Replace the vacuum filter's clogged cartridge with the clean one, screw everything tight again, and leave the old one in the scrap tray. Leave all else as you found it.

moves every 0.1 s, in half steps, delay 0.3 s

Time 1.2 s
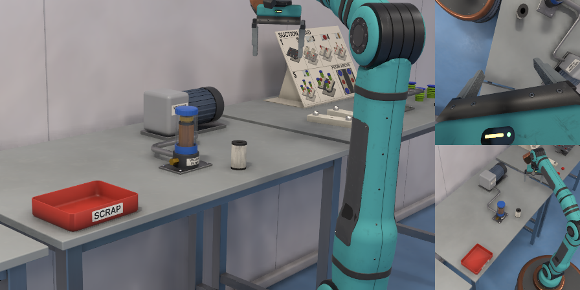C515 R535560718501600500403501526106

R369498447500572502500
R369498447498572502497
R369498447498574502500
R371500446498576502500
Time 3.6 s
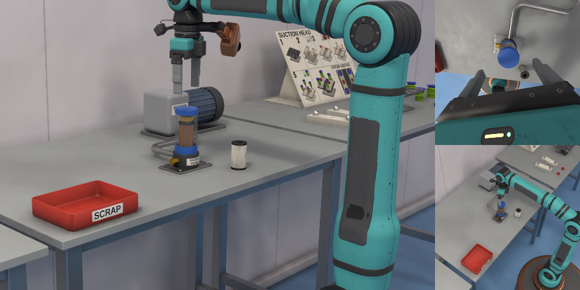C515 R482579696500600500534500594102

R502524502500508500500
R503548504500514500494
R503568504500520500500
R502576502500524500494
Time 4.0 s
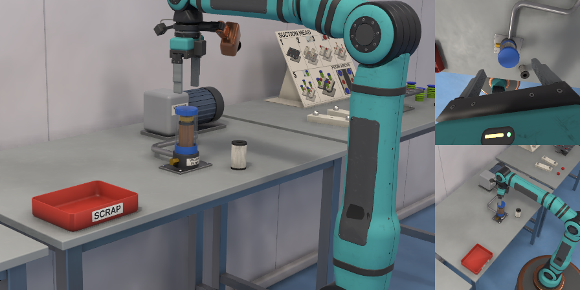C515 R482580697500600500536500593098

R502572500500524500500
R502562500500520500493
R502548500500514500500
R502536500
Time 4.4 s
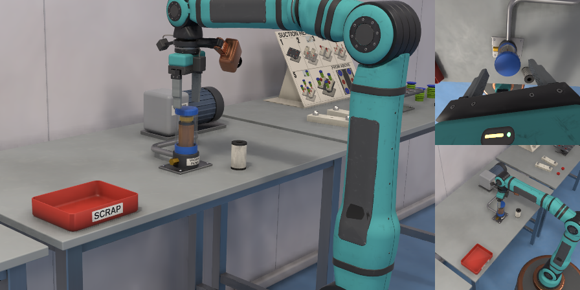C515 R482592697500600500547500588086

R502520498
hold
hold
hold
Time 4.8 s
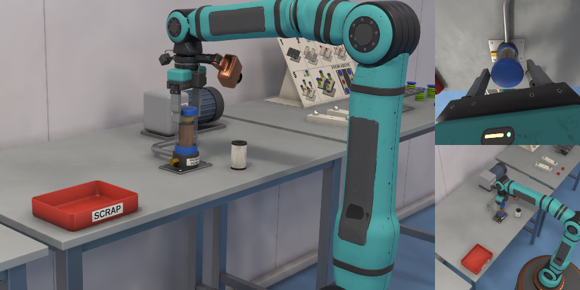C515 R482599697500600500553500585079

R502498500500500500460
R502500500500500500460
R500500500500500500460
R500500500500500500490
R500500500500500500490
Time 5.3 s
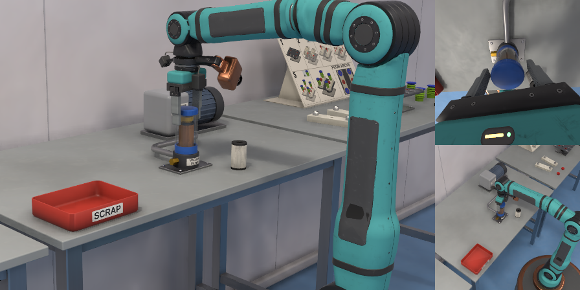C515 R482600697500600500553500585060

R500500500500500500490
R500500500500494500500
R500498498500470500500
R502498498500438500500
R502498498500402500500
R502498500500376500500
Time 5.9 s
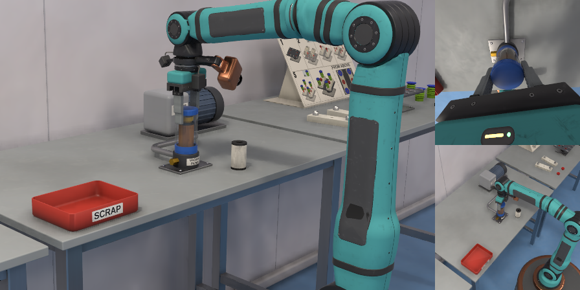C515 R482600697500600500550500587057

R502498498500362500500
R500498498500360500500
R500498498500360500500
R502498498500360500500
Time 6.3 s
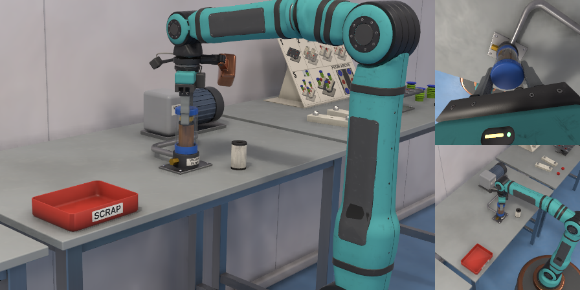C515 R482600697500600500488500599057

R502498498500358500500
R502498498500358500500
R502498498500358500500
R502498498500358500500
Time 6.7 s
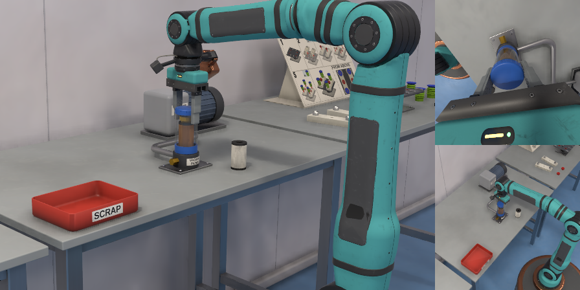C515 R482599697500600500419500559057

R502500498500360500500
R502500498500360500500
R502500498500360498500
R502500498500358498500
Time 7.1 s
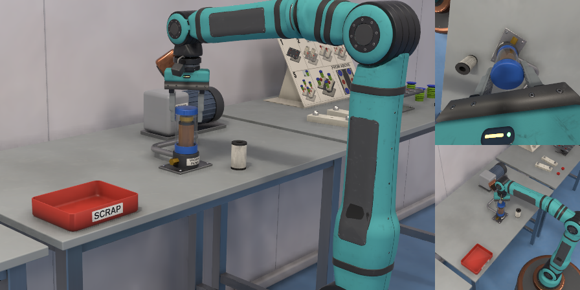C515 R482599697500600500402500480057

R502500498500358500500
R502500498500358500500
R502500498500358500500
R502500498500358500500
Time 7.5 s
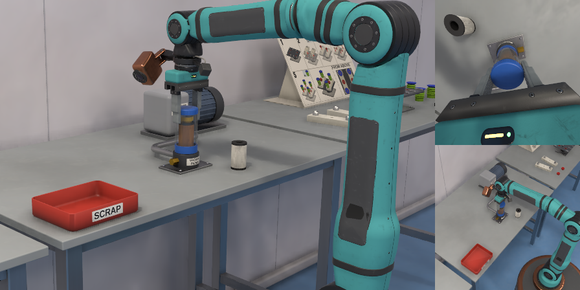C515 R482599697500600500448500415057

R502500500500360500500
R502500500500360500500
R502500500500360500500
R502500500502358500500
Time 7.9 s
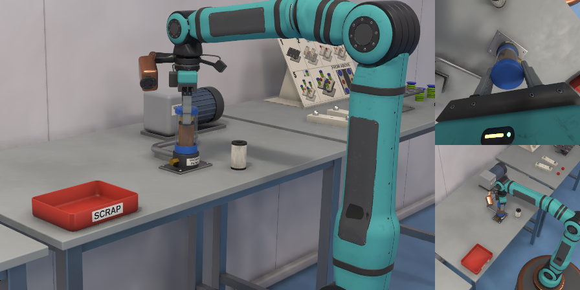C515 R482599697500600500528500404057

R502500500502358500500
R502500500500358500500
R502500500500358500500
R502500500500364500500
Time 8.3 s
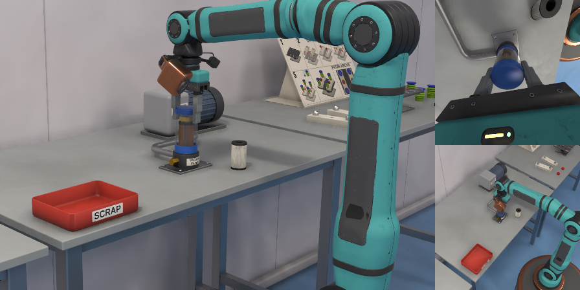C515 R482599697500600500589500455057

R502500500500384500500
R502500500500412500500
R502500500500446500500
hold
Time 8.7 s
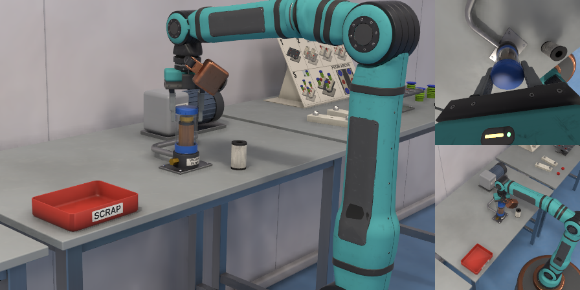C515 R482599697500600500595500532057

hold
hold
hold
R502500500500530500511
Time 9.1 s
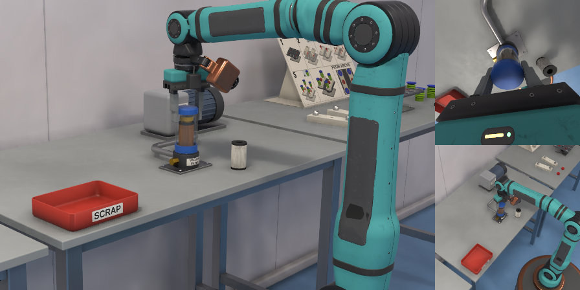C515 R482599697500600500585500553057

R502500500500564500500
R500500500500600500500
R502498498500622500500
R502496498500634500500
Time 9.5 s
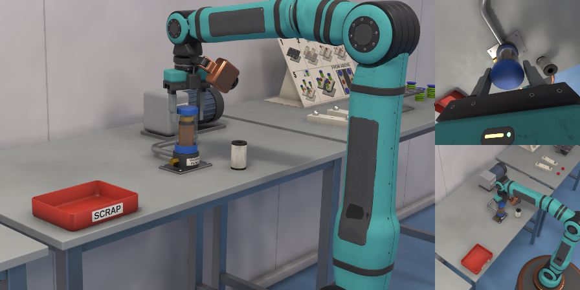C515 R482599697500600500591500541068

R502496498500640502500
R502498500502642502500
R502498500500642502500
R502498498500640500500
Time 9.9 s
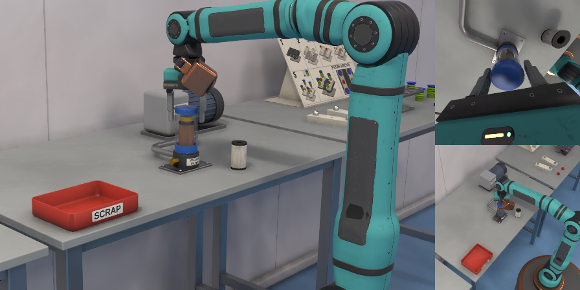C515 R482599697500600500595499469068

R502498498500640500500
R502498498500640500500
R502498500500642502500
R502498500502642502500
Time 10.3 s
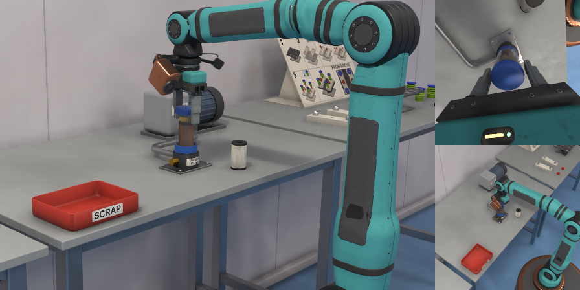C515 R482599697501600500541500409068

R502498500502642502500
R500498498502640500500
R500498498500640500500
R502498498500640500500
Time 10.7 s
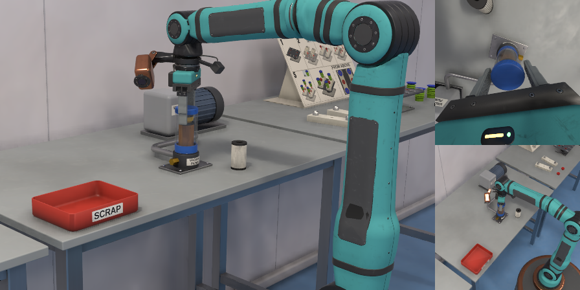C515 R482599697500600500461500408068

R502496498500642500500
R502496498502642500500
R502498500502642500500
R502498500502640500500
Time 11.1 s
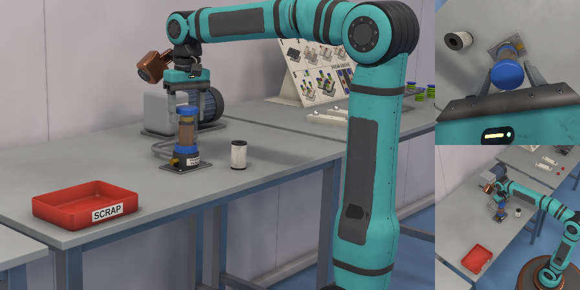C515 R482599697500600499406500466068

R502498500502636500500
R502498498500616500500
R500498498500588500500
R500498498500552500500
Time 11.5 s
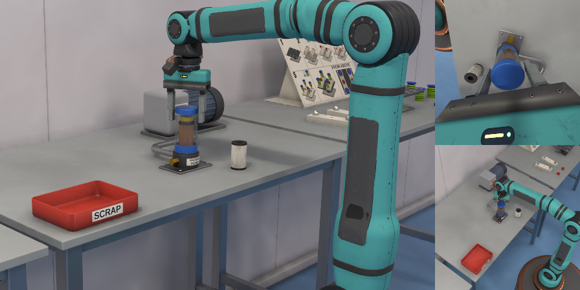C515 R482599697500600500411500546068

R502498500500520500482
R502498500500478500500
R502498500500440500500
R502498498500404500500
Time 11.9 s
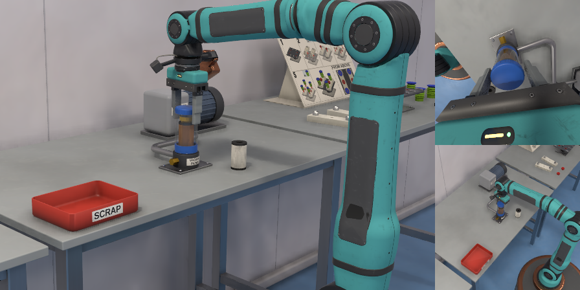C515 R482599697500600500436500577068

R502498498500380500500
R502496498500366500500
R502496498500362500500
R502496498500360500500
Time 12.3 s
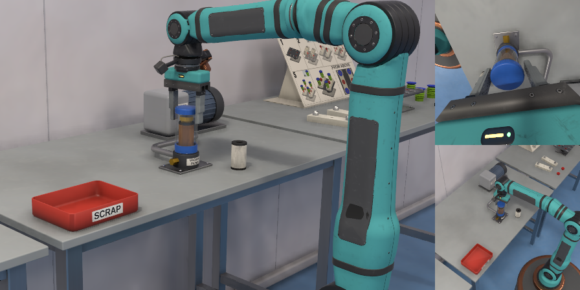C515 R482599697500600500408500540058

R502496498500358500492
R502496498500358500500
R502496498500358500500
R502496498500360500500
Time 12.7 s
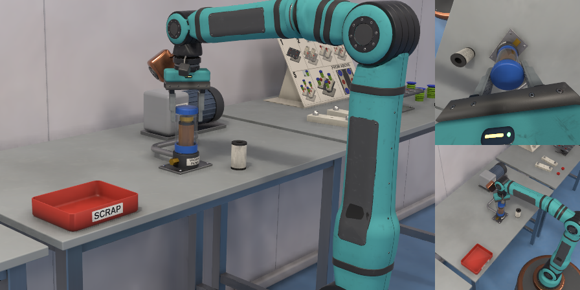C515 R482599697500600500408500461057

R502496498500360500500
R502496498500358500500
R502496498500358500500
R502498498500358500500
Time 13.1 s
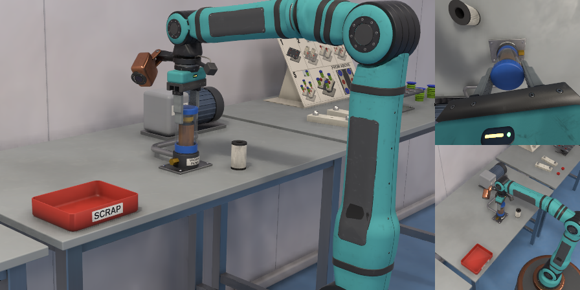C515 R482599697500600500466500406057

R502498498500360500500
R502498498500360500500
R502498498500358500500
R502498498500358500500
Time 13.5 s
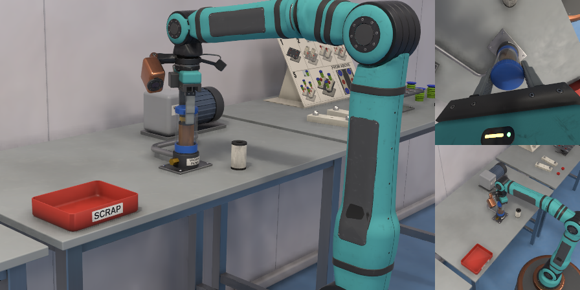C515 R482599697500600500547500412057

R502498498500358500500
R502498498500360500500
R502498498500364500500
R502498498500384500500
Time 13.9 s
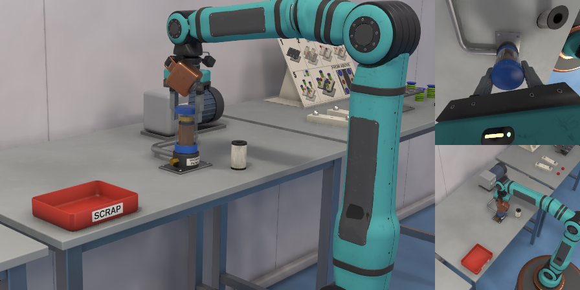C515 R482599697500600500597500475057

R502498498500410500500
R502498498500446500500
hold
hold
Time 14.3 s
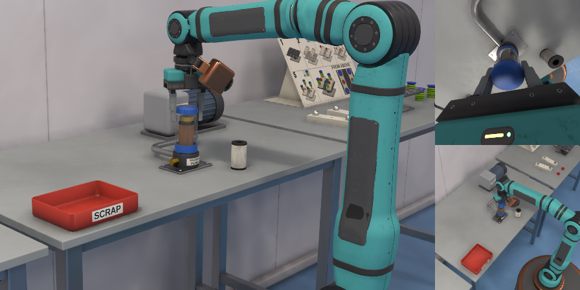C515 R482599697500600500590500543057

hold
hold
R502498498500530500511
R502498498500562500500
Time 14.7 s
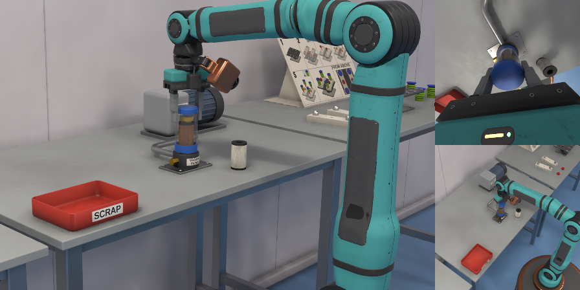C515 R482599697500600500585500553057

R502498500500600500500
R502498500500622500500
R500498500500636500500
R502498498500640500500
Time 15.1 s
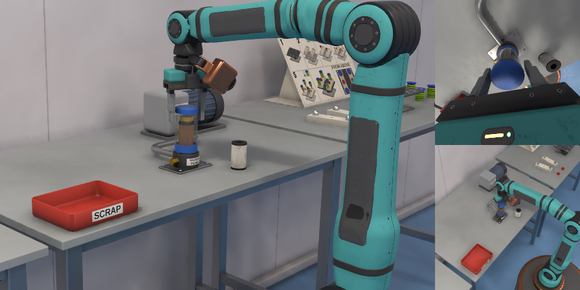C515 R482599697500600500596500527068

R502498500500642500500
R502498500500642500500
R502498500500640502500
R502498498500640502500
